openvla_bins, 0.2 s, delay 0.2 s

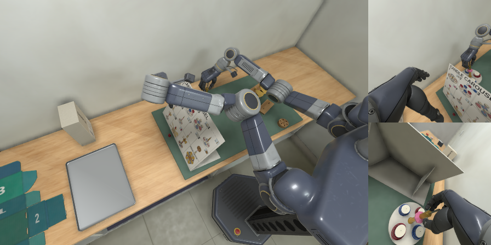R 137 -203 1083, -3 51 86, -94 27 -19, 20, tips 14 29 125, 24 64 125, 7 64 125, -10 40 66, -22 39 60. L -67 -118 723, 13 37 92, 27 88 -39, 96, tips 15 12 123, 21 -106 124, 4 -106 125, -13 -107 122, -28 -104 102. Base. Camera 981, 4 -51 -86

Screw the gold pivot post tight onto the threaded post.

127 127 128 128 128 128 0 128 130 128 128 126 128 128 126 128 128 128 128 128 128 128 128 128 128 128 128 128 255 128 128 128 128 128 128 128 128 128 128 128 128 128 128 128 128 128 128
